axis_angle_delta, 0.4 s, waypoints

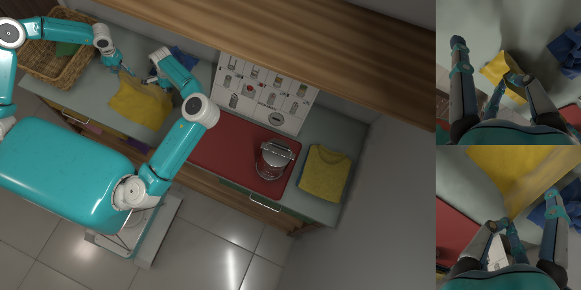R 498 -122 142, 1 0 -100, 100 -1 1, 0, tips 0 -6 125, 76 0 122, 0 1 126, -83 0 119. L 495 127 140, -1 0 -100, 100 0 -1, 0, tips 0 5 123, 84 0 118, 0 -7 123, -75 0 122. Base. Camera -44 -583 1330, 31 14 -94, 40 -92 0

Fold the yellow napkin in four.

right position: 3.2 -0.1 -2.7; rotation: -0.38 -0.92 0.07 0.6; thumb: 0.0 3.1 -2.6; index: 0.0 0.0 0.0; middle: 0.0 -4.3 -4.0; ring: -0.2 0.0 -0.2
left position: 3.2 0.0 -2.7; rotation: -0.08 -1.00 0.01 0.2; thumb: 0.0 -2.6 -2.1; index: 0.1 0.0 -0.1; middle: 0.0 3.6 -3.3; ring: -0.1 0.0 0.0
